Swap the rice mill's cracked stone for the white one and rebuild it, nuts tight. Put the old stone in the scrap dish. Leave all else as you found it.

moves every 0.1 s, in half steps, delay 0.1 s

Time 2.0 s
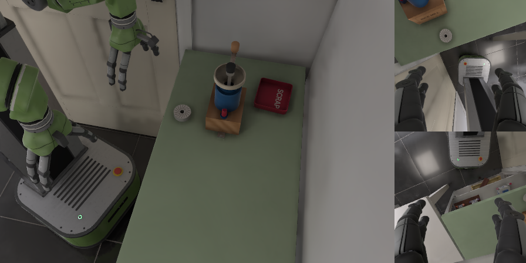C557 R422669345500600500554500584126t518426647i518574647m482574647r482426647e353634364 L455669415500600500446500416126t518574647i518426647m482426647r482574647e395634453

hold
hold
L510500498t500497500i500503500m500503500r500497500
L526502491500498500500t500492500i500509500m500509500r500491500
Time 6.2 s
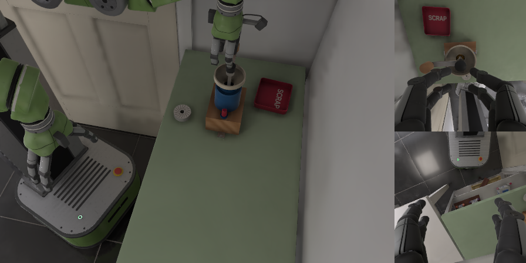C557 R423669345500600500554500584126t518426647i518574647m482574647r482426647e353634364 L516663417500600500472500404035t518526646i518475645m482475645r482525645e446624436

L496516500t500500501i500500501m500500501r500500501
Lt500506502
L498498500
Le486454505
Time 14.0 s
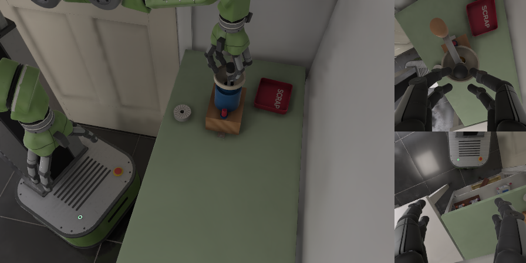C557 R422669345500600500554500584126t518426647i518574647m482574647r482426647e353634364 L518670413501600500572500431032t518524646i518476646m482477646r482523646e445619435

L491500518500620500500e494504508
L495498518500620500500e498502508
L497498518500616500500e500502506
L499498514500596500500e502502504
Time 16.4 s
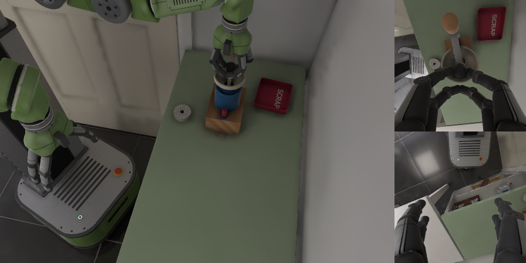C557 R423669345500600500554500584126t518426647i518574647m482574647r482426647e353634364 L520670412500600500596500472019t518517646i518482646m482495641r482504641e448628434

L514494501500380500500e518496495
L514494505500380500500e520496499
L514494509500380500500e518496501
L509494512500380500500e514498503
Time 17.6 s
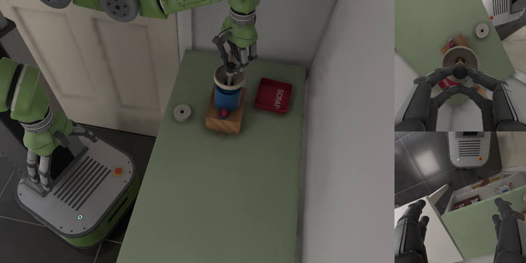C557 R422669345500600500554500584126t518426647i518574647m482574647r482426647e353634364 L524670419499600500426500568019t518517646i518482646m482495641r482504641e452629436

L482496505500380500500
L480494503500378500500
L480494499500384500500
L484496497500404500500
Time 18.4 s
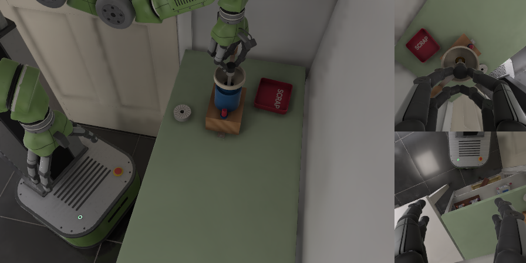C557 R422669344500600500554500584126t518426647i518574647m482574647r482426647e353634364 L518670420500600500416500446021t518518646i518481647m482494642r482505642e448635437

L504498504500552500500t500501499i500499499m500499499r500501499
L510498502500582500500t500501499i500499499m500499499r500501499
L514498503500606500500t500504500i500496500m500493501r500507501
L516498499500618500500t500505501i500496500m500489503r500512503
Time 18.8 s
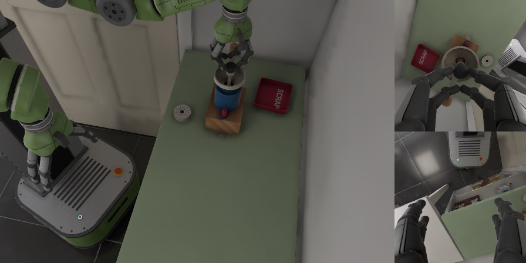C557 R423669345500600500554500584126t518426647i518574647m482574647r482426647e353634364 L521669420500600500401500490027t518521646i518479647m482492642r482508642e450633437

L516498495498620500500i500497500m500488504r500513504
L512498491498620500500t500500501m500490503r500510503
L511498488500620500500t500498500r500506502
L507498486500618498500i500501500m500496501
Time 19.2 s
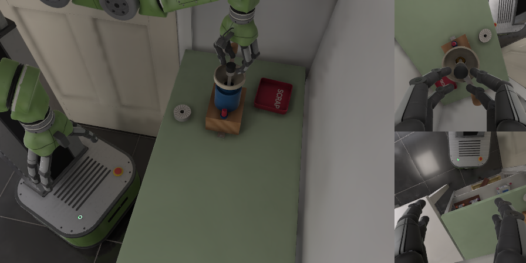C557 R423669345500600500554500584126t518426647i518574647m482574647r482426647e353634364 L524669419499600500430500571033t518525647i518476647m482479646r482521646e452628437

L505498484500618498500
L499498482500618500500r500501500
L497498482500620500500r500501500
L493498482500620500500
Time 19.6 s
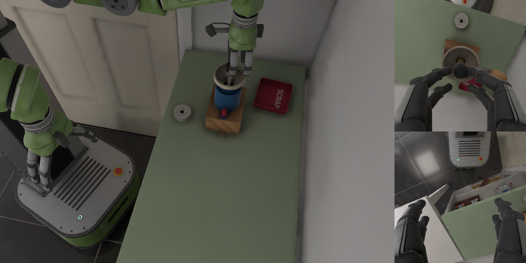C557 R423669345500600500554500584126t518426647i518574647m482574647r482426647e353634364 L525669415499600500511500599031t518523647i518476647m482477646r482523646e453623435

L489498483500618500500
L485498487500618500500
L482498491500620500500
L480498493498620500500
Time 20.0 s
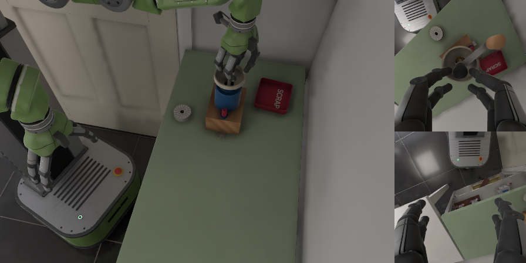C557 R423669345500600500554500584126t518426647i518574647m482574647r482426647e353634364 L523670412499600501584500554031t518523647i518476647m482477647r482523647e451619434

L478498497498620500500
L480498501500618500500e482500503
L480498505500618500500e484510503
L482498509500620500500e484510505
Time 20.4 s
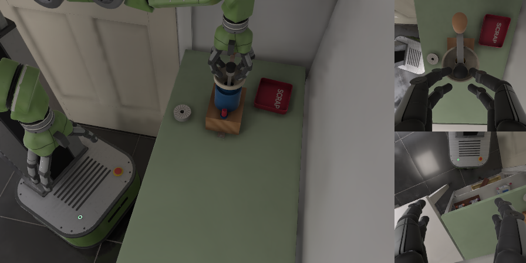C557 R422669345500600500554500584126t518426647i518574647m482574647r482426647e353634364 L519670412500600500595500469031t518523647i518476647m482477647r482524647e447618434

L483498513500620500500e486506507
L487498515500620500500e490506508
L491500518500620500500e492506508
L495500518500618500500e496506508
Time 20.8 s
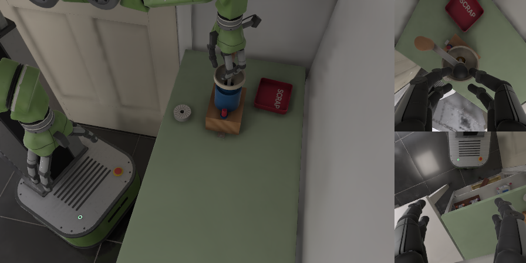C557 R422669345500600500554500584126t518426647i518574647m482574647r482426647e353634364 L517669414500600500535500406031t518523647i518476647m482477647r482524647e444619436

L499498518500616500500e500500506
L499498514500596500500e502502504
L500498510500568500500t500497500i500503500m500503500r500497500e502500504
L500500506500538500500t500491500i500509500m500508500r500492500
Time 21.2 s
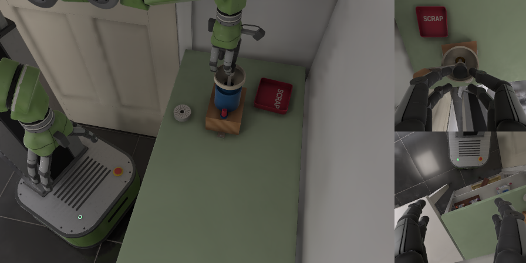C557 R423669345500600500554500584126t518426647i518574647m482574647r482426647e353634364 L517669418500600499460500408031t518523647i518477647m482477647r482523647e443620437

L500498502500516500500t500488500i500512500m500512500r500488500
Lt500493497i500512496m500510496r500490496
Lt500479488i500532482m500528484r500472484
Lt500466478i500548464m500540470r500460470
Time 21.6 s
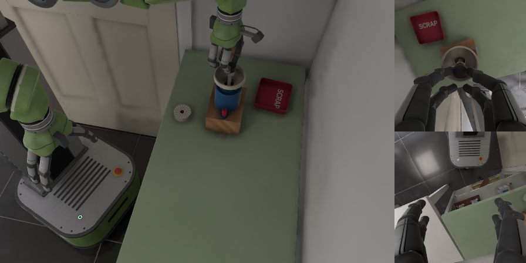C557 R422669345500600500554500584126t518426647i518574647m482574647r482426647e353634364 L517669418500600500450500414023t518519647i518480648m482489644r482511644e443620438

Lt500463476i500550461m500535472r500465472
Lt501462476i500551461m500535473r500465473
Li500551462m500535474r500465474
L496492502
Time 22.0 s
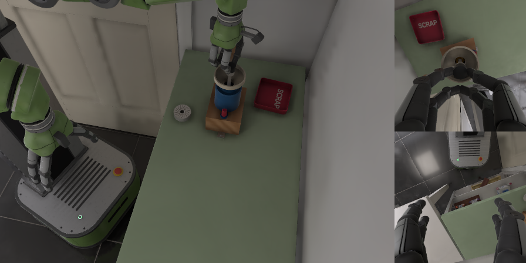C557 R423669345500600500554500584126t518426647i518574647m482574647r482426647e353634364 L517670418500600500450500414020t519517645i518482646m482495640r482505640e443620438

L498490500
hold
hold
L496490498500474498500
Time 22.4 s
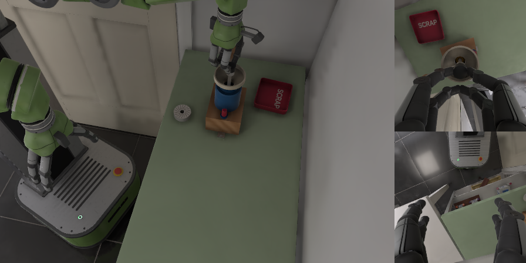C557 R423669345500600500554500584126t518426647i518574647m482574647r482426647e353634364 L517670418499600500450499414020t519517645i518482646m482495641r482505641e443620438

L494490492500446498500
L495492488500416498500
L497492484500392498500
L501490482500382498500
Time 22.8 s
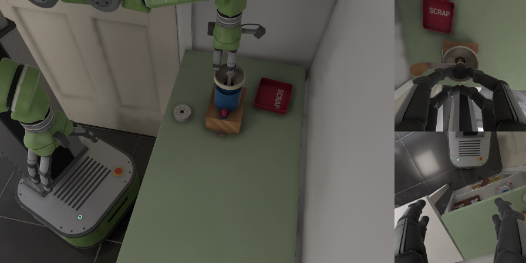C557 R423669345500600500554500584126t518426647i518574647m482574647r482426647e353634364 L516670416500600500495500400020t519517645i518482646m482495641r482505641e443622437

L503490482500380498500
L507492484500380498500
L511492488500380498500
L512492491500380498500t499463477i501552460m500535472r500465472
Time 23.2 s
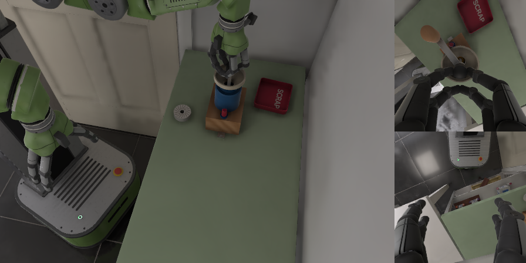C557 R423669345500600500554500584126t518426647i518574647m482574647r482426647e353634364 L518670413500600500574500433020t519517645i518482646m482495641r482505641e446626435

L514492495502380498500e522504491
L514492499502380500500e518494493
L514492501500380500500e518494495
L514490505500380500500i501551461e520498497
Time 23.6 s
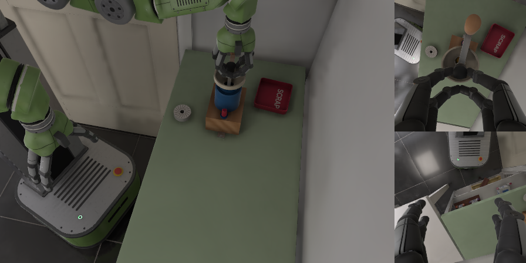C557 R423669345500600500554500584126t518426647i518574647m482574647r482426647e353634364 L522670412500600500599500516020t518517645i518482646m482495641r482505641e450628433

L512490509502380500500e518498499
L509492512502380500500e512492501
L507490514500380500500i501552460e510492504
L503490516500380500500i501552460e508494504
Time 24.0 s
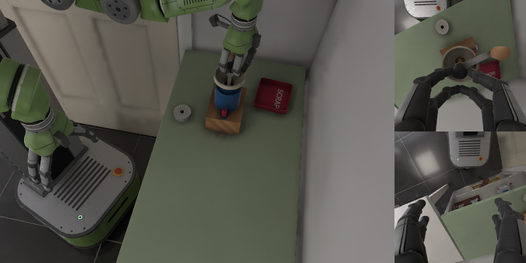C557 R423669345500600500554500584126t518426647i518574647m482574647r482426647e353635364 L525670414499600500549500587020t518517645i518482646m482495641r482505641e453628434

L499490518502380500500i501551461e504494506
L495490518502380500500i501551461e500494506
L491492516500380500500i501552460e498494508
L487490515500380500500i501551460e496494508
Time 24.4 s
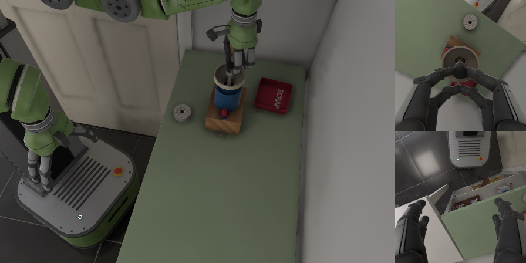C557 R423669345500600500554500584126t518426647i518574647m482574647r482426647e353635364 L525670418500600500463500593020t518517646i518482646m482495641r482505641e453629435

L485490513500378500500i501551461e494496506
L484492509500380500500i501552460e492498506
L480490507498380500500i501551461e490496506
L480490503498380500500i501551461e490500504
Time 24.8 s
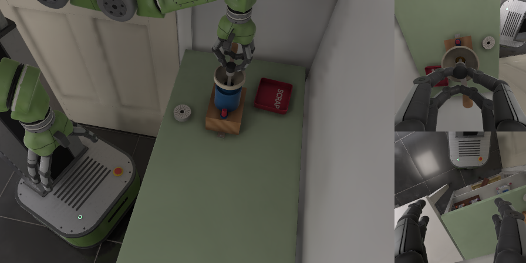C557 R423669345500600500554500584126t518426647i518574647m482574647r482426647e353634364 L522670420500600500404500529020t518518646i518482646m482495641r482505641e450629437

L480492499498384500500i501551460e492506502
L482492497498402500500i501551461
L488490495500430500500t500470485i501542474m500528481r500472481
L492492498500464500500t500489496i501517494m500511495r500489495
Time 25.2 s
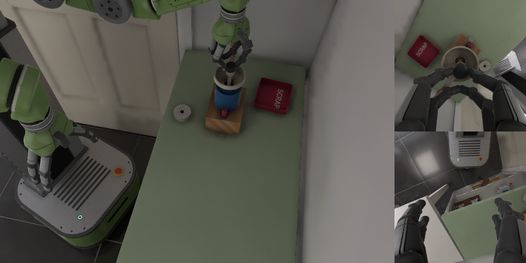C557 R423669345500600500554500584126t518426647i518574647m482574647r482426647e353635364 L519670420500600500411500454020t518518646i518482646m482495641r482505641e447631438

L496492500498494500500t500501500i500500501m500500501r500500501
L500492502498524500500i500499500m500499500r500501500
L506494504500552500500t500501499i500499499m500499499r500501499
L510500504500584500500t500501499i500499499m500499499r500501499
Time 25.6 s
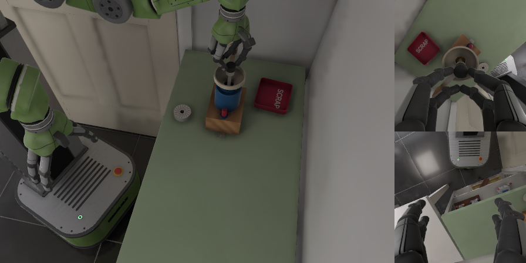C557 R422669345500600500554500584126t518426647i518574647m482574647r482426647e353634364 L519668420500600500410500457025t518521646i518480647m482493642r482507642e448631437

L514502503500608500500t500503499i500497499m500497499r500503499
L516500499500618500500m500498500r500502500
L514500495500618500500
L512498491500618500500t500500501m500491503r500509503
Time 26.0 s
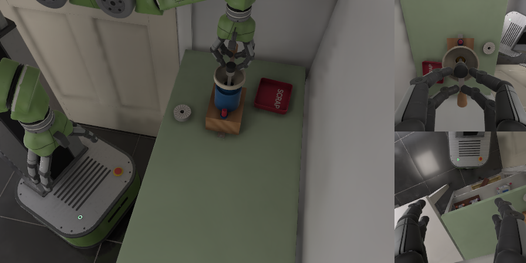C557 R423669345500600500554500584126t518426647i518574647m482574647r482426647e353635364 L523669420500600500406500534030t518523645i518477646m482491641r482509641e450627437

L511498488500620500500m500489504r500511504
L507498484500620500500m500489504r500511504
L503498482500618500500m500493502r500507502
L501496482500620500500m500495501r500505501
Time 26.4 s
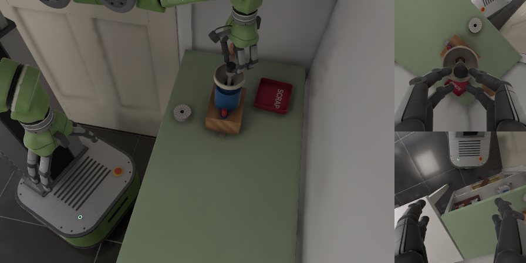C557 R423669345500600500554500584126t518426647i518574647m482574647r482426647e353635364 L525669417499600500467499594031t518523646i518477646m482480646r482520646e452622436

L497498482498620500500r500503501
L493498484498620498500
L489498485500618498500t500501500
L485498487500618500500e490494496
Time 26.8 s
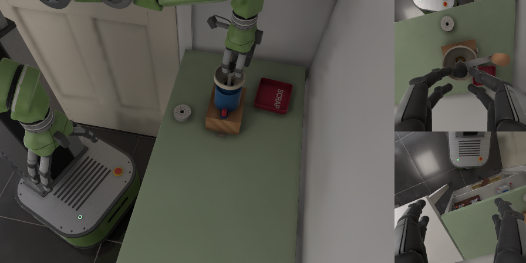C557 R423669345500600500554500584126t518426647i518574647m482574647r482426647e353635364 L525669414500600500553500585031t518523646i518477646m482477646r482524647e452618435

L482498489500620500500e490504496
L480498493500620500500e486506499
L478498497500620500500e484504501
L480498501500620500500e484504503
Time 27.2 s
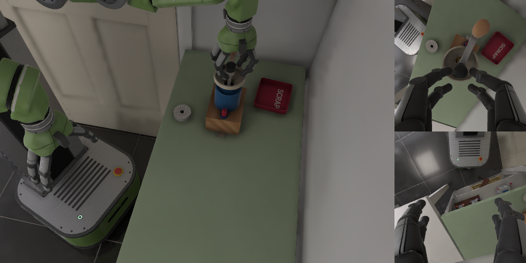C557 R422669345500600500554500584126t518426647i518574647m482574647r482426647e353634364 L521669412500600500599500512032t518524646i518477646m482477646r482524647e449617434

L480498505500620500500e484504505
L482498509500620500500e484506505
L483498511500618500500e488508507
L487498515500618500500e490508508
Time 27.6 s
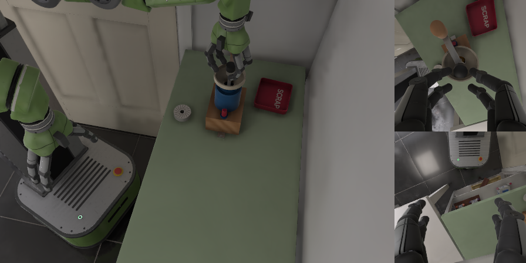C557 R422669345500600500554500584126t518426647i518574647m482574647r482426647e353634364 L518669413501600500572500430032t518524646i518477646m482477646r482524647e445618435

L491498518500620500500e494508508
L495498520500620500500e498504508
L499498518500616500500e500498506
L499500514500594500500
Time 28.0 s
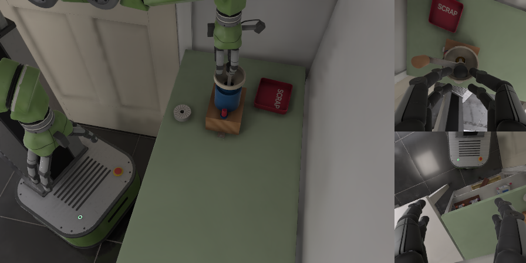C557 R422669345500600500554500584126t518426647i518574647m482574647r482426647e353635364 L517668416501600500492500400032t518524646i518477646m482477646r482524647e443620437

L500500510500570500500t500498500i500502500m500502500r500497500
L500498506500538500500t500492500i500508500m500507500r500491500
L500498502500514500500t500489501i500511501m500511501r500488500
Lt500492500i500508500m500508500r500496499
